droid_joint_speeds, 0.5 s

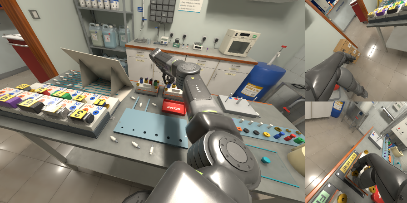R joints 103 54 -105 35 68 -106 117, 456 -674 73, 0 0 -100, -77 -64 0, 10, tips 10 35 123, 25 58 125, 5 63 125, -10 40 60, -21 40 55. L joints 74 112 -23 101 110 -96 2, 262 521 330, -1 0 -100, -100 0 1, 96, tips 15 12 123, 21 -106 124, 4 -106 125, -13 -107 122, -28 -104 102. Torso joints 230. Base. Head -48 38. Camera 100 -66 476, 46 -59 -66, -74 -67 7

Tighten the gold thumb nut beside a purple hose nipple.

[0.00, -0.01, 0.00, -0.01, 0.00, 0.00, 0.00, 1.00, -0.015, -0.039, 0.019, 0.006, 0.020, 0.008, 0.002, 0.025, 0.013, 0.000, 0.002, -0.003, 0.000, 0.002, -0.003, 0.00, 0.00, 0.00, 0.00, 0.00, 0.00, 0.00, 0.00, 0.000, 0.000, 0.000, 0.000, 0.000, 0.000, 0.000, 0.000, 0.000, 0.000, 0.000, 0.000, 0.000, 0.000, 0.000, 0.000, 0.000, 0.000, 0.000, 0.00, 0.00]
